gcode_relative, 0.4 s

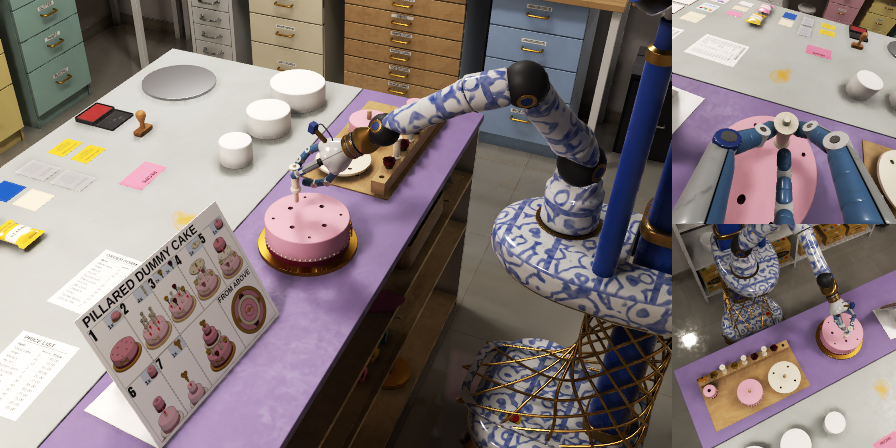R 656 294 194, 78 18 -60, 0 -96 -29, 26, tips 0 -16 147, 14 11 149, -25 15 146. Base. Camera -162 1659 1245, 37 -71 -60, -88 -47 0

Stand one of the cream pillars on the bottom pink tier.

G91 G1 X8.1 Y2.4 Z-11.1 A1.4 B-0.4 C0.0 S11.2
